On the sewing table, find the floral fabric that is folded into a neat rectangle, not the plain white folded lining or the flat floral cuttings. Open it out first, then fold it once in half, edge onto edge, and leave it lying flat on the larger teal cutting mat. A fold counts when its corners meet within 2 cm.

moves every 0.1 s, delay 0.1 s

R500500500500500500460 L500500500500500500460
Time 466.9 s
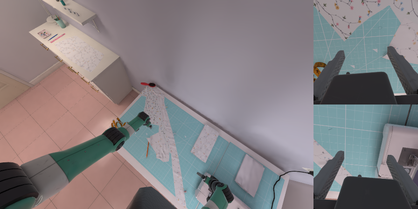C568 R582724198500600500579500438080e541620183 L477724295500600500579500438080e451620260

R499500506500500499500 L501500501501500499500
R497500514499499497500 L503499503502500499500
R492499528499499494500 L505499505504500497500
R488499541499498492500 L507498507506500496500
R482498550501498490500 L507497508508500495500
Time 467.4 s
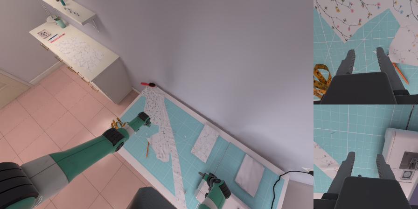C568 R581724203504600499579496439040e539620184 L479724296502600503579500438040e450620260

R478496555502498489500 L508495509509499494500
R473494556504498489500 L509494509509499494500
R470493555506497489500 L508493508509499494500
R466492553508497489500 L509491508509500494500
R462490552509497490500 L508489507509500493500
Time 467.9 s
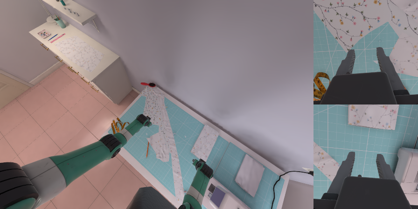C568 R571722225519598502579486441040e527624189 L482722299509598515579501439040e446624253

R457489550510497491500 L508488506509500493500
R454487548512497493500 L507487506509499493500
R450485545513497494500 L507485505508499493500
R447484541515497495500 L507484505508500493500
R443482538516496497500 L507482504508500493500
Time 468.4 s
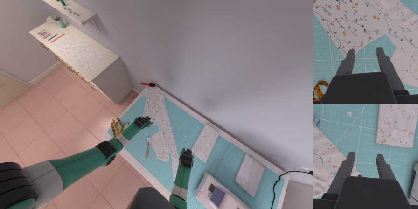C568 R554717244530594517580485442040e515627187 L485716301518595526580501440040e440627246

R440481535516496498500 L506481504509500493500
R438479531517496500500 L505480503509500493500
R435478527517495502500 L505478503509500493500
R440479521516495503500 L505479502507500493500
R449482515514496504500 L504482501506499494500
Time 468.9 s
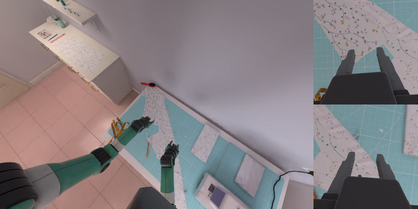C568 R530709258531587539583495444040e507628180 L487708303527589537580501440040e434629239

R465487509510497503500 L502488500
R480493504
L501497500501500499500
hold
hold
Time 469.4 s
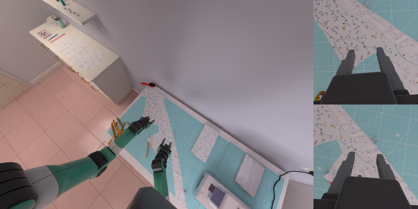C568 R518704261528583549584503446040e506629175 L488704303531586541580500441040e431629235

L500500500
B501500499
B505500490
B512501475
B521501458
B528501444
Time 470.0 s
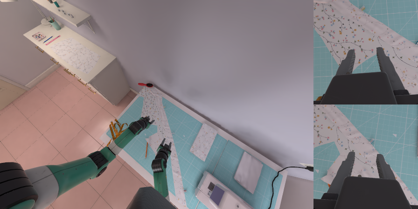C568 R518704261528583549584504446040e506629175 L488704303531586541580500440040e430629234

R501500501 B533500433
B535500427
B536500427
B534500431
B530500440
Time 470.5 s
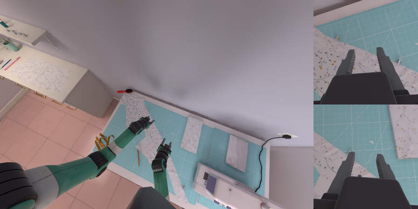C568 R518704261527583549584504446040e505629175 L488704303531586541580500440040e429629233

B523501452
B515501468
B507500484
B504501489
B508504480
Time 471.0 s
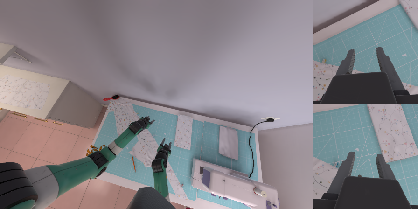C568 R518704261527583549584504446040e506629175 L488704303531586541580500440040e431629235

B516508463
B523511448
B528514436
B530515429
B532515426
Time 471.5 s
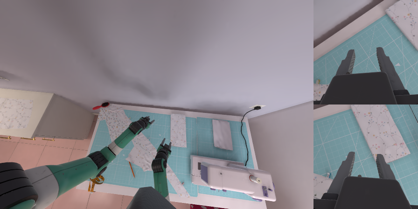C568 R518704261527583549584504446040e506629175 L488704303531586541580500440040e430629233

B531514428
B528513435
B523511445
B517508459
B510505475
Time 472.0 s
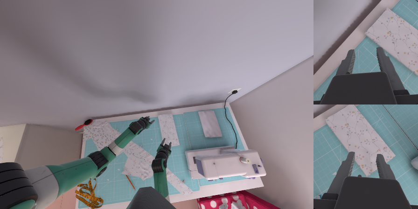C568 R518704261527583549584504446040e506629175 L488704303531586541580500440040e431629234

B504503489
B504505487
B508510473
B514517455
B519522441
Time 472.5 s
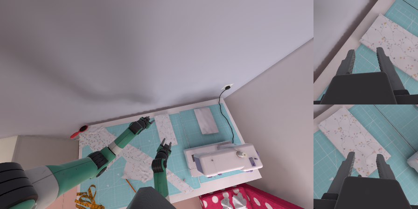C568 R518704261527583549584503446040e506629175 L488704303531586541580500440040e431629235

B523525432
B524527427
B524527427
B522525433
B519521443
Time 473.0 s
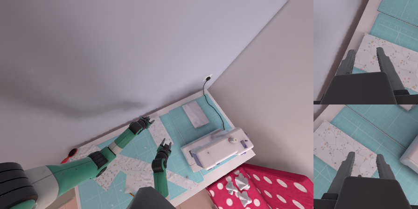C568 R518704261527583549584504446040e507629174 L488704303531586541580500441040e431629233

B514516457
B508510473
hold
hold
hold
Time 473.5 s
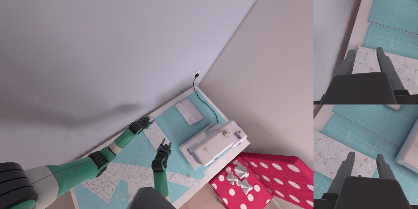C568 R518704261527583549584504446040e506629175 L488704303531586541580500440040e431629236

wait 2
R500501500 L500501500
R500505500e500505500 L500505500e500505500
R500511500e500511500 L500511500e500511500
R500519500e500519500 L500519500e500519500
R500527500e500524501 L500527500e501524501
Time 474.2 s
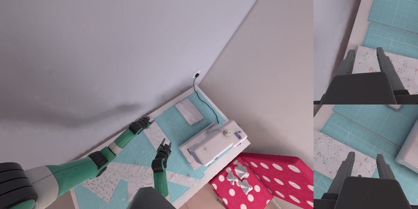C568 R518705261528583549584504446040e506629175 L488705303531586541580500440040e431629235

R500533500e500527503 L500533500e502527502
R500532500e500528502 L500532500e501528501
R500530500e500528501 L500530500e500528500
R500528500e500528500 L500527500e500528500
R500528500e500528500 L500527500e500528500
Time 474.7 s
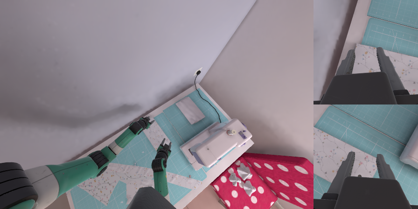C568 R518706261528583549584504446040e506629176 L488706303531586541580500440040e432629236

R500527500e500528500 L500527500e500528500
R500528500e500528500 L500529500e500528500
R500527500e500528499 L500528500e500528500
R500529500e500528500 L500529500e500528500
R500528500e500528500 L500527500e500528500
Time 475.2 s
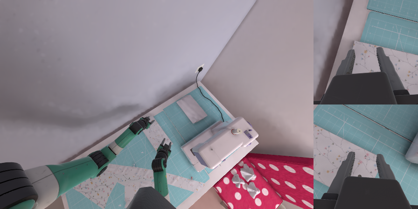C568 R518706261528583549584504446040e506629176 L488706303531586541580500440040e432629236

R500527500e500528500 L500527500e500528500
R500523500e500528498 L500523500e499528499
R500517500e500524497 L500517500e498524498
hold
L500504500
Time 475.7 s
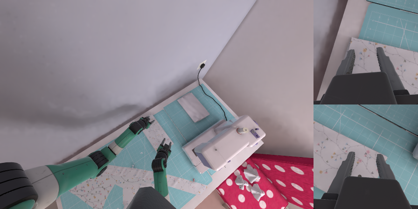C568 R518705261528583549584504446040e506629176 L488705303531586541580500440040e431629236

R500501500
hold
hold
hold
R502504502498501501500 L502504502499500501500
R504509503497502501500 L504509504498500501500
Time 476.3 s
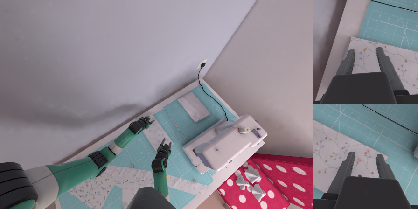C568 R518704261528583549584504446040e506629175 L488704303531586541580500440040e431629235

R507516505495504502500 L507516506497500502500
R509521506495504502500 L509521507497500502500
R508525506495504502500 L509525507497500503500
R507526505495504502500 L508526506
R505525503494504502500 L505525504497501502500
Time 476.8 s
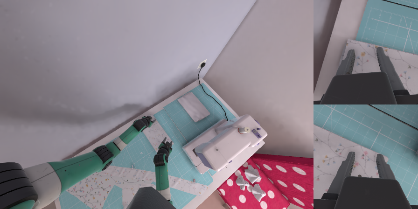C568 R521712263528586542582502442040e506628183 L491712306529588538580500440040e437628241

R503521502494504503500 L502521502497501502500
R502516501494504503500 L501516502497500503500
R500511500495504503500 L500511501497500503500
hold
hold
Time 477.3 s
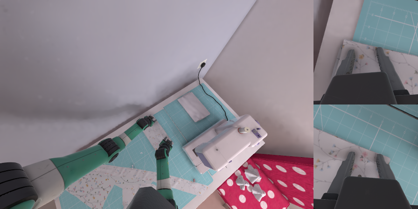C568 R522718264527590534578501438040e506625194 L492718307526590535580500440040e444625249

L500504500
hold
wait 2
R498504501499500500490 L502504498500500500490
R495504503499500500490 L505504496500500500490
R493504505499500500490 L507504494500500499490
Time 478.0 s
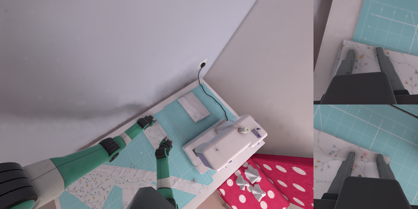C568 R522718264526590533578500437040e506625196 L492718307525591534580501440040e444625250

R493504504500500500490 L508504492499500499490
R492504505500500500490 L507505492499500499490
R494504503500500500490 L507505491499500500490
R494504502500500501490
R497504500500500501495 L502504494499501500490
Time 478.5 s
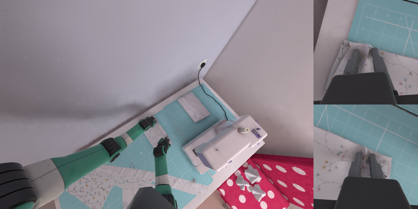C568 R519719267527590533578500437011e505623199 L495718305525590535580501440021e446625249

R498504499 L500504495498500500490
R499503498 L499503496499500500494
R499496498502499500500 L498496497499500499500
R499487497505497500497 L496487497501501498497
R498473496507496499500 L494473496
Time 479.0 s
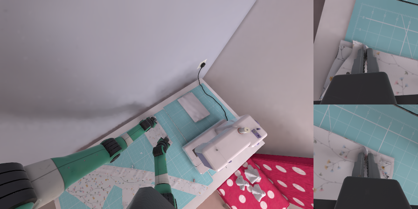C568 R519718267526590534578500437005e504623199 L496718304526590535580500440004e446625249

R497462495508496499500 L493461496503500498500
R496459494508497499500 L493459496503500498508
R495463493509496499500 L491464496503500498500
R496472494508497500508 L492473497503501497500
R497480495506497500500 L494480498503501497500
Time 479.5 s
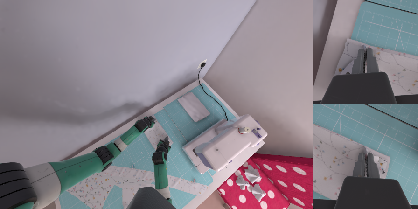C568 R517706265525586544581506442003e505628183 L494705303529588537580500440004e436628240

R498488497504498500500 L496489499
hold
L499498500
hold
hold
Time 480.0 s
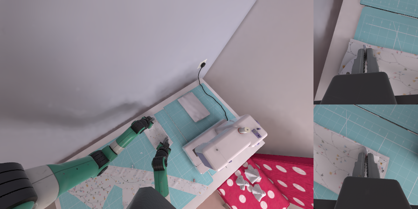C568 R516700264524583550583510445004e506629176 L492700302531587539579499439004e432629236

hold
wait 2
R502493500503500498500 L500493501504500498500
R503484501507499496500 L502483502507500495500
R506471502510498494500 L504471503510501492500
R508461504512498493500 L506460505511501491500
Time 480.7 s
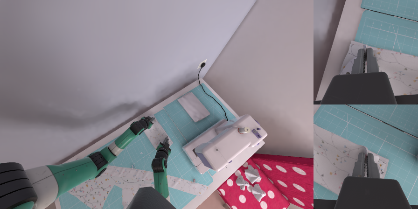C568 R517698265525582552583510445004e506629175 L492699302533585541579499439004e431629235

R512452508512498493500 L509450508511501490500
R516445511513498493500 L513443510511501490500
R520442513513498493500 L517440513512501490500
R523441515512498494500 L520439515512501490500
R525442517512499494500 L522440517512501490500
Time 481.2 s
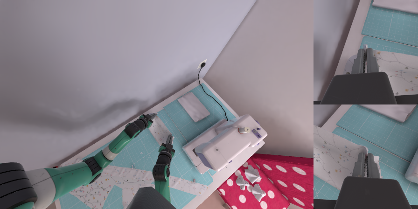C568 R522678268530568567586511450004e506629167 L497677305545572553578497437004e426629230

R527443518511499494500 L525440519512501489500
R528444519511499493500 L527442520512501490500
R530446520511499493500 L528444521511501490500
R529451520510499494500 L528449521510501491500
R527456519509499495500 L526454520509501492500
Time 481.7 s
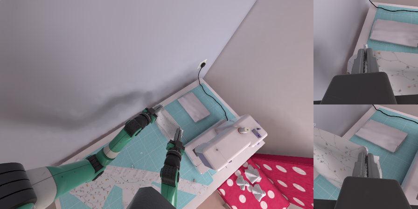C568 R533655276533555577588511454004e506629168 L507654313555556562576496436004e429629233

R523464516507500496500 L523462517508501494500
R519471513506500496500 L518469514506500495500
R515479510 L514477511504500496500
R511485507503500498500 L510484508503500497500
L506491505
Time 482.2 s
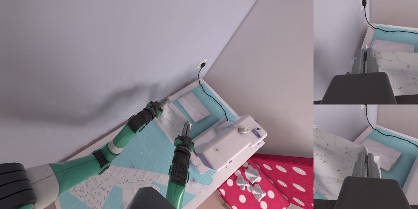C568 R541642281535546582589511456004e507629173 L515641318560546566575496434004e435629238

L503495503
R501499500
hold
hold
hold
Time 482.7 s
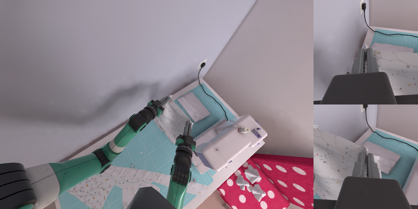C568 R542641282535545582589511456004e507629174 L516639319560545566575496434004e436628239

hold
hold
B498500500
B492502500
B483505500
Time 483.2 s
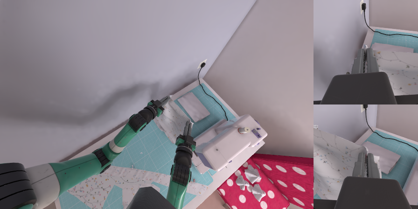C568 R542641282535545582589511456004e507629174 L517639319560545566575496434004e436628239

R499501499 B472509500
B461511500
B452514499
B445516499
B439518499
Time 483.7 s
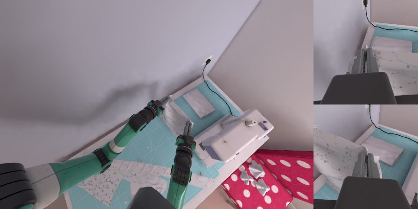C568 R543641282535545582589511456004e507629174 L517639319560545566575496434004e436628239

B435519500
B432520500
B431520500
B432520499
B436519499
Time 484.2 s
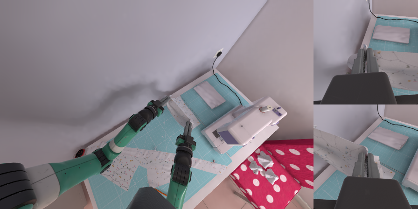C568 R542641282535545582589511456004e510629177 L516639319560545566575496434004e439628241

B441518499
B447516500
B454514500
B463511500
L500500502 B473508499
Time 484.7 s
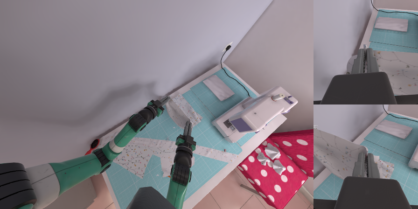C568 R542641282535545582589511456004e509629176 L516639319560545566575496434004e438628240

B484504499
hold
hold
hold
hold
